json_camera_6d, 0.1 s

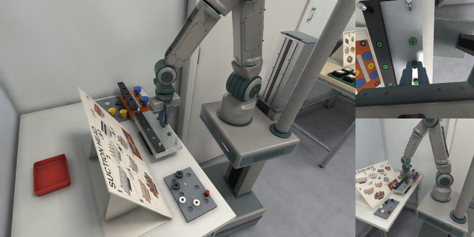R -57 14 822, -7 77 64, 87 -27 41, 11. Base. Camera 621, 7 -77 -63
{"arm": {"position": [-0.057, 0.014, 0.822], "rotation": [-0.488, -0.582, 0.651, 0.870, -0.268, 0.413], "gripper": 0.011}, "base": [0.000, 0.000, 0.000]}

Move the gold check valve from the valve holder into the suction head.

{"arm": {"position": [-0.057, 0.018, 0.825], "rotation": [-0.488, -0.582, 0.651, 0.870, -0.268, 0.413], "gripper": 0.000}, "base": [0.000, 0.000, 0.000]}
